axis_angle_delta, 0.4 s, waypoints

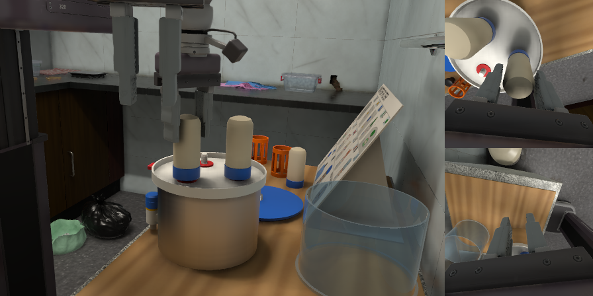R 470 -388 328, 0 -1 -100, -94 -33 0, 26. L 406 -137 231, 0 0 -100, -50 -87 0, 51. Base. Camera 636 -703 375, -28 92 -27, 95 30 4

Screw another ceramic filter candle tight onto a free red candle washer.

right position: 0.0 0.0 0.0
left position: 0.0 0.0 0.6; rotation: 0.01 -0.01 1.00 30.3
base: 0.0 0.0 0.0
